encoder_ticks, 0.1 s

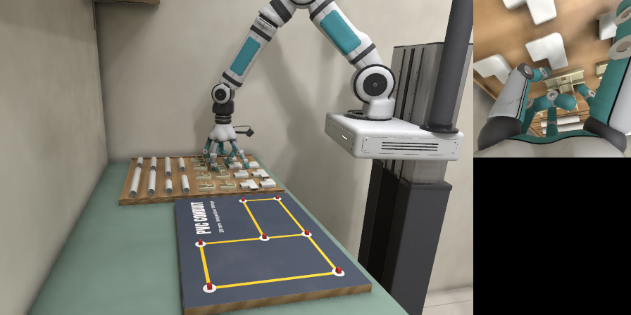R joints 12 34 114 0 32 -43, 527 -98 28, 0 0 -100, 86 52 0, 59, tips 0 -19 146, 111 -36 130, 34 47 147, -22 30 147, 20 6 93. Torso joints 728. Base. Camera 468 1034 387, 1 -96 -28, -100 -1 3
2184,2438,3345,2049,2409,1557,59,0,-19,146,111,-36,130,34,47,147,-22,30,147,20,6,93,728,0,0,2048

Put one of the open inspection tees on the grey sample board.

2184,2438,3346,2049,2409,1557,49,0,-11,146,112,-37,129,29,40,147,-17,24,147,20,6,93,728,0,0,2048
